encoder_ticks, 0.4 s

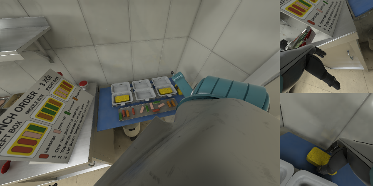R joints -10 32 38 82 -5 -83 102, 202 -714 29, 19 -17 -97, -66 -75 0, 33, tips 15 11 125, 16 74 125, 6 43 65. L joints -29 21 -8 135 -1 -65 23, 281 237 41, 0 0 -100, -100 0 0, 96, tips 15 12 123, 21 -106 124, 4 -106 125. Torso joints 424. Base. Head -48 49. Camera 86 -57 627, 44 -48 -76, -74 -67 0
1936,2415,2479,2981,1988,1106,3212,33,15,11,125,16,74,125,6,43,65,1718,2288,1952,3586,2041,1312,2308,96,15,12,123,21,-106,124,4,-106,125,424,0,0,2048,1505,2610

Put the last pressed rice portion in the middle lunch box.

1914,2427,2497,3042,2008,1060,3199,17,16,19,124,16,66,124,6,45,63,1717,2288,1953,3584,2042,1315,2308,96,15,12,123,21,-106,124,4,-106,125,425,0,0,2048,1505,2610
